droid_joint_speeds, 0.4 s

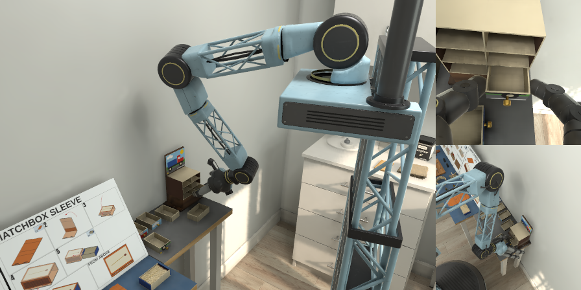R joints 1 98 -16 114 6 -82 110, 550 -207 858, 76 -26 -60, -29 -96 6, 50, tips 0 -39 176, 30 100 174, 0 35 178, -30 100 174. Torso joints 892. Camera 35 1046 1653, 31 -86 -40, -94 -34 1

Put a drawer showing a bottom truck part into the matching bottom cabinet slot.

[-0.01, 0.00, -0.01, -0.01, 0.00, 0.02, 0.01, 0.65, 0.000, -0.014, 0.002, 0.000, 0.000, 0.000, 0.000, 0.020, 0.003, 0.000, 0.000, 0.000, 0.000]
